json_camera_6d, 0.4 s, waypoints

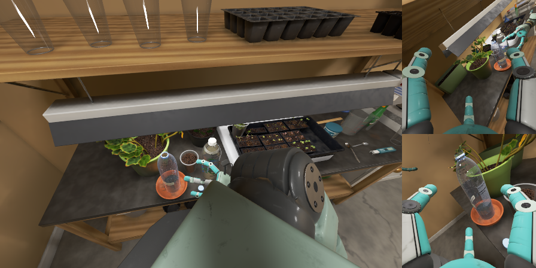R -26 170 597, -95 -12 28, 25 22 94, 129, tips 0 -73 147, 63 36 147, -63 36 147. L -483 161 302, 56 -54 63, 82 44 -36, 142, tips 0 82 147, 71 -41 147, -71 -41 147. Camera 719, 0 -71 -71
{"right": {"position": [-0.026, 0.170, 0.597], "rotation": [0.176, -0.968, 0.180, 0.250, 0.220, 0.943], "gripper": 0.129, "thumb": [0.000, -0.073, 0.147], "index": [0.063, 0.036, 0.147], "middle": [-0.063, 0.036, 0.147]}, "left": {"position": [-0.483, 0.161, 0.302], "rotation": [0.080, -0.723, -0.686, 0.822, 0.437, -0.364], "gripper": 0.142, "thumb": [0.000, 0.082, 0.147], "index": [0.071, -0.041, 0.147], "middle": [-0.071, -0.041, 0.147]}}

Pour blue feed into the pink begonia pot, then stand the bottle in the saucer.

{"done": true}
